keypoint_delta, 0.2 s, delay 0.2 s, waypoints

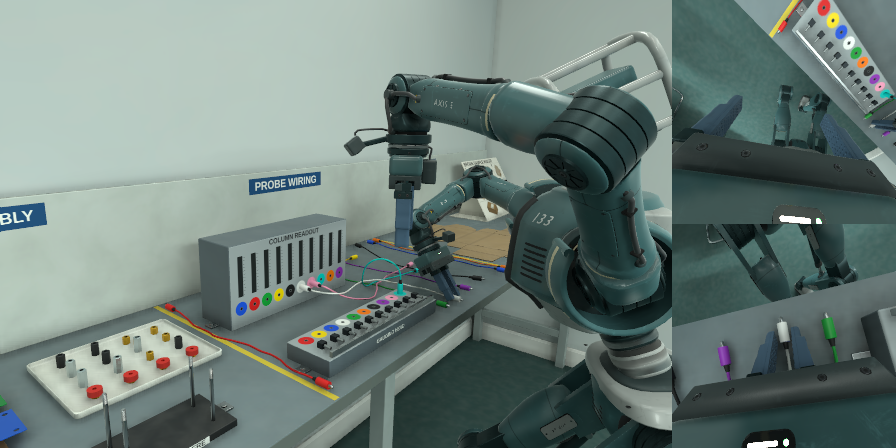R 304 434 1120, 44 82 -37, -65 1 -76, 21. L 112 171 722, 0 100 0, 20 0 98, 110. Base. Camera 450, 0 22 98, 100 -1 0

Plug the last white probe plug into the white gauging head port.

R501498499486500485512500517 L500500500 B500500500
